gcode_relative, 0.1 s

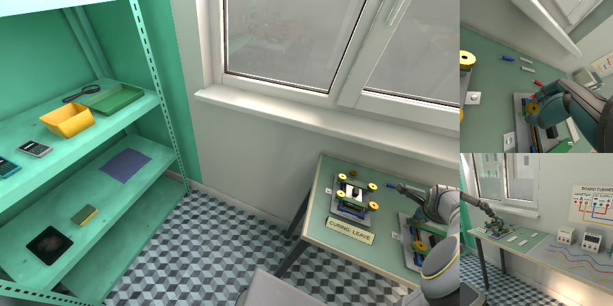R 476 -193 60, 1 2 -100, 71 -70 -1, 18, tips 12 25 104, 19 56 105, 3 55 106. Base. Head 26 45. Camera 12 193 593, 63 31 -71, 44 -90 0

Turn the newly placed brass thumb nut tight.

G91 G1 X0.0 Y0.0 Z0.0 A0.1 B-0.1 C-11.8 S3.1
